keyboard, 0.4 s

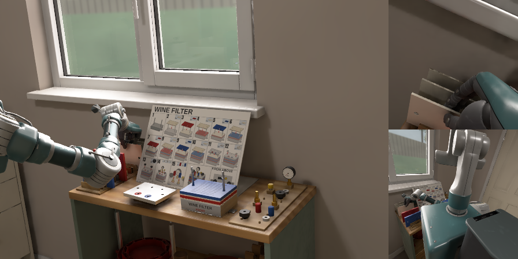R -312 590 1916, -17 94 28, 56 -14 82, 0, tips 15 38 124, 24 52 126, 7 53 125, -10 41 57, -21 41 52. Base. Camera 701, -2 27 96, 100 7 0

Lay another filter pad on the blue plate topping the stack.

> r31 s1
